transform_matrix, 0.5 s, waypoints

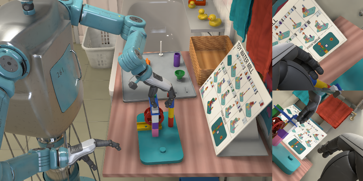R 310 -206 98, 60 30 -74, 66 34 67, 96, tips 15 -12 123, 21 106 124, 4 106 125. L 478 13 175, 0 0 -100, -97 -25 0, 29, tips 15 -25 125, 21 -69 125, 4 -69 125. Base. Camera 578 -925 930, -16 79 -59, 98 18 -4
right matrix: -0.449 0.664 0.597 0.310 0.893 0.336 0.298 -0.206 -0.002 0.668 -0.745 0.098; gripper: 0.096; thumb: 0.015 -0.012 0.123; index: 0.021 0.106 0.124; middle: 0.004 0.106 0.125
left matrix: 0.253 -0.968 0.000 0.478 -0.968 -0.253 0.001 0.013 0.000 0.000 -1.000 0.175; gripper: 0.029; thumb: 0.015 -0.025 0.125; index: 0.021 -0.069 0.125; middle: 0.004 -0.069 0.125
base: 0.000 0.000 0.000

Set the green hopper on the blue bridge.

right matrix: -0.449 0.665 0.597 0.310 0.893 0.336 0.298 -0.206 -0.002 0.667 -0.745 0.098
left matrix: 0.235 -0.972 0.003 0.485 -0.972 -0.235 0.001 0.064 0.000 -0.003 -1.000 0.220; gripper: 0.057; thumb: 0.015 -0.011 0.125; index: 0.021 -0.082 0.125; middle: 0.004 -0.083 0.125
